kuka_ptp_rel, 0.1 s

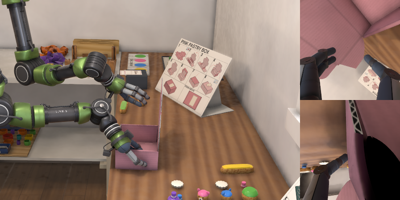R joints -16 -1 90 -50 -67 -48, 595 -166 892, 68 9 -73, -6 100 6, 4, tips 0 -11 144, 12 10 146, -12 9 145. L joints -34 5 107 -41 -98 -16, 586 38 1043, 85 -7 -52, -26 79 -55, 67, tips 0 43 146, 12 -41 147, -12 -41 146. Torso joints 737. Base. Camera 555 -1640 1690, 4 93 -36, 100 -3 3

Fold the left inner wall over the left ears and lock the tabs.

R: PTP_REL {A1 -0.10, A2 0.12, A3 -0.85, A4 -0.48, A5 0.41, A6 0.79}
R: GRIP(0.0)
L: PTP_REL {A1 0.49, A2 0.52, A3 0.61, A4 2.30, A5 -0.58, A6 2.51}
L: GRIP(67.5)
